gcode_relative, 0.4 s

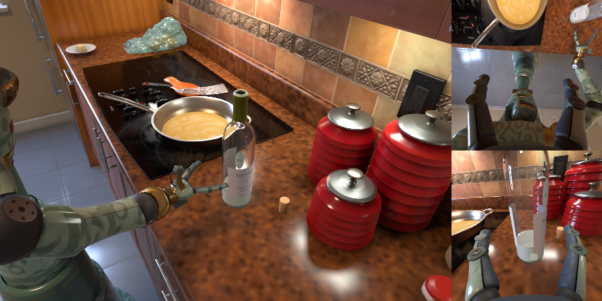R 430 -292 119, 99 16 0, 16 -99 0, 83, tips 0 -50 96, 0 49 97. L 358 -12 467, 0 0 -100, 0 -100 0, 83, tips 0 50 96, 0 -49 97. Camera 176 -777 586, 42 69 -59, 86 -51 1

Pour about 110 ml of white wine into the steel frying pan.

T1 G91 G1 X30.0 Y4.4 Z0.7
